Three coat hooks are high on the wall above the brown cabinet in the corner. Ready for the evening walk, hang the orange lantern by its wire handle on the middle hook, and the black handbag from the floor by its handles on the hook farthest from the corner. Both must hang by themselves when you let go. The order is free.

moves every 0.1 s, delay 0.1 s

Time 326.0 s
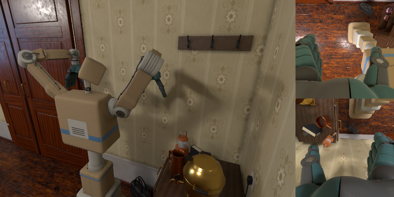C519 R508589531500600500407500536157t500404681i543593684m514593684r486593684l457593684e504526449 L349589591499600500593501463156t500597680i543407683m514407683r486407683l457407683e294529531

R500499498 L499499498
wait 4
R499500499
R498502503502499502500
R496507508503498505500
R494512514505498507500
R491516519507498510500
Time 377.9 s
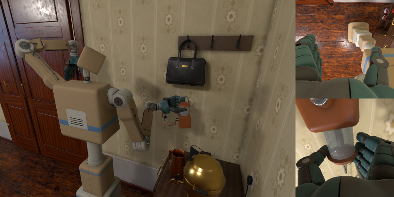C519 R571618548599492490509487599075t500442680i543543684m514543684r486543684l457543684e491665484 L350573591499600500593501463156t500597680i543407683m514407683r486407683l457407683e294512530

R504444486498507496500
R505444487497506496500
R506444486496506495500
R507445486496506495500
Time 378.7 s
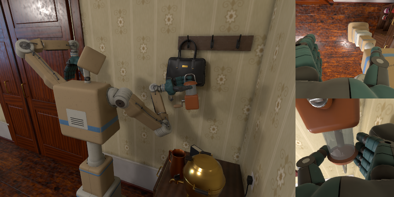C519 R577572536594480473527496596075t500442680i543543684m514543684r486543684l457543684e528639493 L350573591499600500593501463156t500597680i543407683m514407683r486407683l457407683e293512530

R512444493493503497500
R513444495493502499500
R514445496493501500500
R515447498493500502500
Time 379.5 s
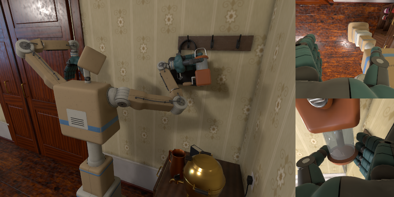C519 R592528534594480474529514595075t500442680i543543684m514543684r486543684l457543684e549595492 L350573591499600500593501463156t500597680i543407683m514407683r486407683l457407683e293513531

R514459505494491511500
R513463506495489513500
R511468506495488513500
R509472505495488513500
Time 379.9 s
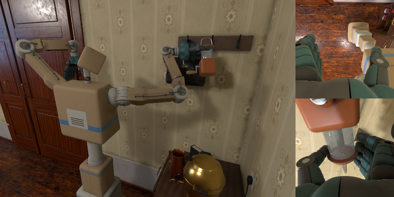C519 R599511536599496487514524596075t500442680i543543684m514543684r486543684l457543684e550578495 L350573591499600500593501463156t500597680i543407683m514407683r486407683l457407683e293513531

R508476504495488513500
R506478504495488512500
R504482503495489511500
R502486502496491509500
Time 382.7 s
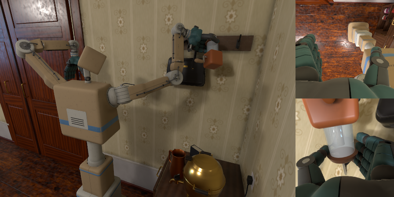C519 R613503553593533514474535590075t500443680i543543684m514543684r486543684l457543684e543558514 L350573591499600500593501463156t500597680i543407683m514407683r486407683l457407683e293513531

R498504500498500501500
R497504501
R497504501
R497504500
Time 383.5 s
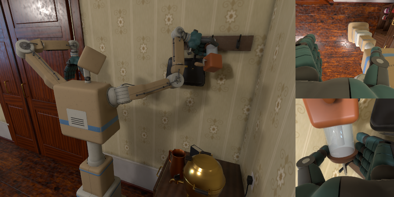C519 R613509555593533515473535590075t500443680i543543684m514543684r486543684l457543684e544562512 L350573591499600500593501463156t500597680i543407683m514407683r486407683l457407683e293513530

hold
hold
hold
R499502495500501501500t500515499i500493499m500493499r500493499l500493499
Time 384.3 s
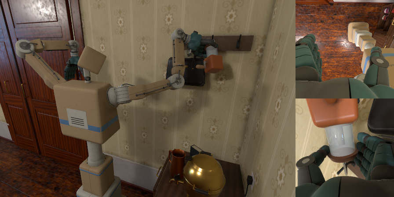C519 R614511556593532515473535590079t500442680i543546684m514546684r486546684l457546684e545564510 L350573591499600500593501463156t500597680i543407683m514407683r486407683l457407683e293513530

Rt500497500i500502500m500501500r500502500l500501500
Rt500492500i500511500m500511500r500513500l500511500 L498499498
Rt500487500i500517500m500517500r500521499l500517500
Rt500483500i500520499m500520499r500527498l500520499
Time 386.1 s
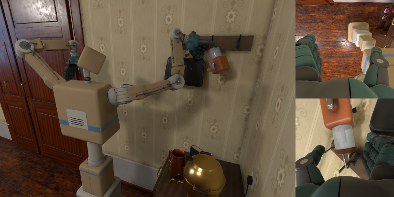C519 R609511553593533514474535590122t500424680i543572683m514572683r486572683l457572683e545564511 L350573591499600500593501463156t500597680i543407683m514407683r486407683l457407683e293512530

R482493495501498497500
R476490492502497494500
R470486489503496490500
R465483488503494488500
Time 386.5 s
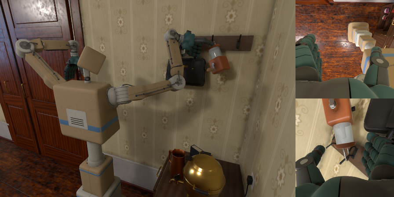C519 R600508551595526518473535590122t500424680i543572683m514572683r486572683l457572683e546565507 L350573591499600500593501463156t500597680i543407683m514407683r486407683l457407683e294512530

R463482488503493487500
R464482488504493486500
R467483490503493487500
R475487493502495491500
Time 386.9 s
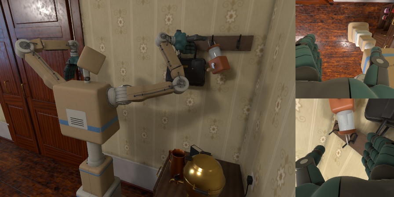C519 R585501547596505528473537589122t500424680i543572683m514572683r486572683l457572683e549564492 L350573591499600500593501463156t500597680i543407683m514407683r486407683l457407683e294512530

R484492495502497495500
R492495498501498497500
hold
hold
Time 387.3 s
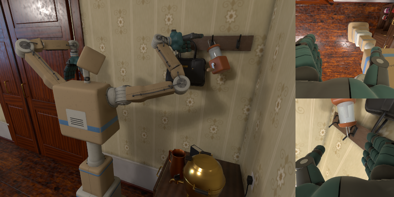C519 R579498546595497532472537588122t500424680i543572683m514572683r486572683l457572683e549562482 L350573591499600500593501463156t500597680i543407683m514407683r486407683l457407683e294512530

hold
hold
hold
R497498498
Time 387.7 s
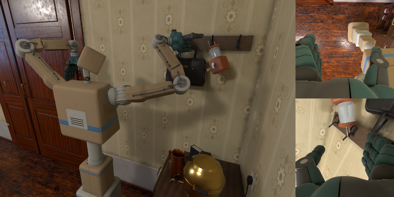C519 R579498546595497532472537588122t500424680i543572683m514572683r486572683l457572683e549562482 L350573591499600500593501463156t500597680i543407683m514407683r486407683l457407683e294512530

R496498498
hold
R498499498
hold
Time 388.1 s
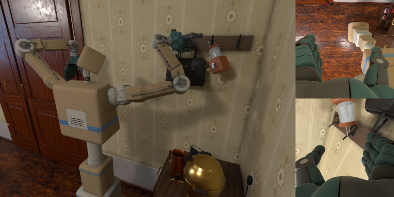C519 R579498546595497532471537588122t500424680i543572683m514572683r486572683l457572683e549561482 L350573591499600500593501463156t500597680i543407683m514407683r486407683l457407683e294512530

hold
hold
hold
hold
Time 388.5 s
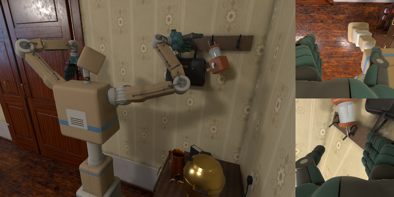C519 R579498545595497532471537588122t500424680i543572683m514572683r486572683l457572683e549561482 L350573591499600500593501463156t500597680i543407683m514407683r486407683l457407683e294512530

hold
hold
hold
hold
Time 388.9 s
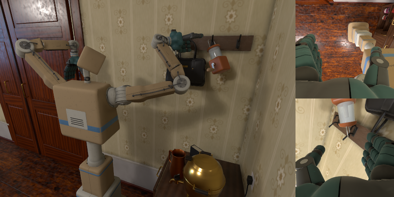C519 R579498545595497532471537588122t500424680i543572683m514572683r486572683l457572683e549561482 L350573591499600500593501463156t500597680i543407683m514407683r486407683l457407683e294512530

done
